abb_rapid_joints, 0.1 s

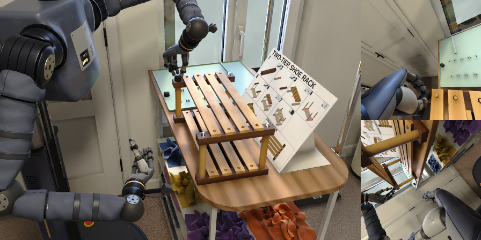R joints -14 32 -14 99 120 -79 55, 290 -98 129, -30 77 56, 24 63 -74, 96, tips 15 -12 123, 21 106 124, 4 106 125, -13 107 122, -28 104 102. L joints 102 45 -113 116 110 -105 -149, 365 251 216, 0 0 -100, 79 -61 0, 16, tips 14 -31 124, 23 -60 125, 6 -64 126, -9 -40 66, -21 -39 60. Torso joints 817. Base. Camera 524 -968 806, -10 83 -55, 99 12 -1
T_ROB_R: MoveAbsJ [-13.8,31.6,-13.9,98.7,119.6,-78.9,54.7], vmax, fine, tool0;
T_ROB_R: g_MoveTo 96.0;
T_ROB_R: Set_thumb [15.0,-12.1,123.0];
T_ROB_R: Set_index [21.1,105.7,124.2];
T_ROB_R: Set_middle [4.0,106.4,125.3];
T_ROB_R: Set_ring [-12.5,106.7,121.6];
T_ROB_R: Set_little [-28.2,104.4,102.2];
T_ROB_L: MoveAbsJ [101.8,45.1,-113.0,115.8,110.1,-105.0,-149.1], vmax, fine, tool0;
T_ROB_L: g_MoveTo 15.6;
T_ROB_L: Set_thumb [13.7,-31.0,124.0];
T_ROB_L: Set_index [23.2,-59.7,124.8];
T_ROB_L: Set_middle [6.4,-63.6,125.8];
T_ROB_L: Set_ring [-9.5,-40.3,65.6];
T_ROB_L: Set_little [-21.2,-39.0,59.6];
Set_torso [817.5];
Set_base [0.0,0.0,0.0];

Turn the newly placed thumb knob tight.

T_ROB_R: Set_thumb [14.9,-12.0,123.1];
T_ROB_R: Set_index [21.1,105.6,124.3];
T_ROB_R: Set_middle [3.9,106.3,125.3];
T_ROB_R: Set_ring [-12.6,106.7,121.6];
T_ROB_R: Set_little [-28.2,104.3,102.2];
T_ROB_L: MoveAbsJ [101.8,45.0,-113.0,115.8,110.2,-105.1,-149.1], vmax, fine, tool0;
T_ROB_L: g_MoveTo 17.4;
T_ROB_L: Set_thumb [14.8,-30.8,124.0];
T_ROB_L: Set_index [23.3,-63.4,124.9];
T_ROB_L: Set_middle [6.4,-63.4,125.3];
T_ROB_L: Set_ring [-9.5,-40.3,65.7];
T_ROB_L: Set_little [-20.8,-38.9,58.8];
